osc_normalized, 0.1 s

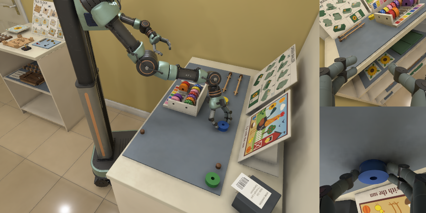R 612 -399 28, 23 -45 -86, 90 44 1, 49, tips 0 -33 145, 12 33 146, -12 35 147. L 386 239 121, 57 -67 -47, -81 -40 -43, 56, tips 0 37 146, 12 -36 147, -12 -36 147. Base. Camera 246 -1112 782, 6 75 -66, 100 -8 0

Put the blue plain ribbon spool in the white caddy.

[-0.003, 0.005, 0.063, 0.011, -0.009, 0.000, 0.48, 0.000, 0.006, -0.001, 0.000, -0.009, -0.001, 0.000, -0.011, -0.002, 0.000, 0.000, 0.000, 0.000, 0.000, 0.000, 0.12, 0.000, 0.000, 0.000, 0.000, 0.000, 0.000, 0.000, 0.000, 0.000, 0.000, 0.000, 0.000]
